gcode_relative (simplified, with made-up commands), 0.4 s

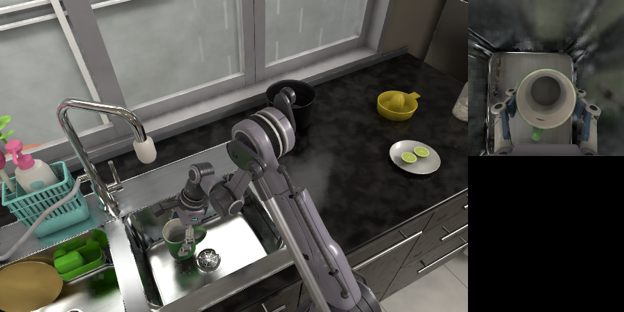R 410 190 801, 0 43 -90, 100 0 0, 78. Camera -123 222 1616, 65 -27 -71, -44 -90 -6

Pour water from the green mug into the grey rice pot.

G91 G1 X-9.5 Y-33.5 Z82.8 A0.0 B0.0 C0.0 S67.7
